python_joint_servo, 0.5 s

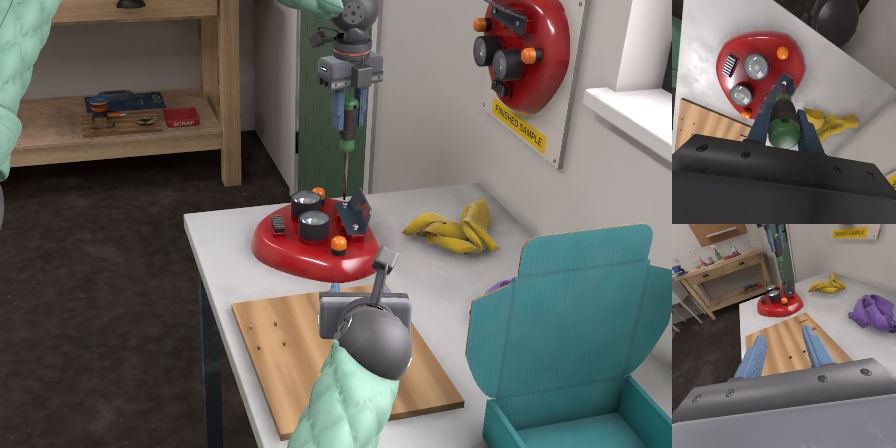R joints 69 25 -64 108 -70 43 -32, 668 209 963, -16 95 -27, 99 16 -1, 50. L joints -2 134 -18 99 -47 69 125, 596 717 1007, 0 0 -100, 77 64 0, 33. Torso joints 464. Camera 741 -808 1608, -9 88 -47, 99 12 4
right.servo_j([1.212, 0.433, -1.118, 1.885, -1.220, 0.748, -0.565])
right.gripper.move(0.050)
left.servo_j([-0.032, 2.334, -0.308, 1.734, -0.815, 1.199, 2.174])
left.gripper.move(0.033)
torso.move(0.464)

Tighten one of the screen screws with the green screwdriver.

left.servo_j([-0.042, 2.326, -0.313, 1.742, -0.823, 1.179, 2.177])
left.gripper.move(0.000)
